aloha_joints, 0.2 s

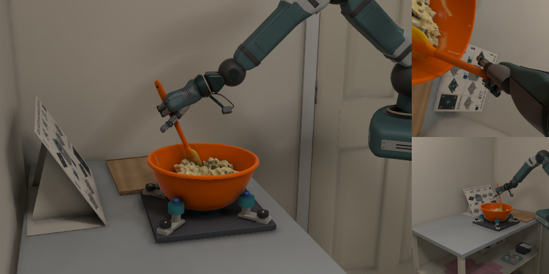R joints -28 37 98 -21 -66, 701 309 236, 81 -20 -55, 26 96 4, 0, tips 65 96 79, 23 46 56, 5 45 55. Torso joints 712. Base. Camera 29 1611 606, 36 -89 -28, -93 -38 0
[-0.484, 0.644, 1.717, -0.365, -1.157, 0.00, 0.065, 0.096, 0.079, 0.023, 0.046, 0.056, 0.005, 0.045, 0.055, 0.712, 0.000, 0.000, 0.000]

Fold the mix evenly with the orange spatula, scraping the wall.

[-0.548, 0.628, 1.850, -0.612, -1.221, 0.00, 0.064, 0.096, 0.080, 0.023, 0.048, 0.055, 0.005, 0.048, 0.052, 0.712, 0.000, 0.000, 0.001]
